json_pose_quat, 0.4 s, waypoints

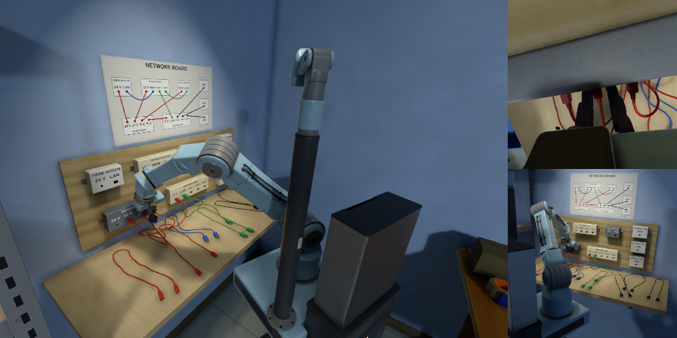R 495 461 974, 40 16 -90, 36 -93 0, 19. Base. Camera -395 556 1496, 76 -54 -36, -56 -83 6
{"arm": {"position": [0.495, 0.461, 0.974], "rotation": [0.043, -0.958, -0.180, -0.217], "gripper": 0.019}, "base": [0.000, 0.000, 0.000]}

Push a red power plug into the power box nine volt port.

{"arm": {"position": [0.474, 0.456, 0.988], "rotation": [0.048, -0.954, -0.201, -0.216]}}
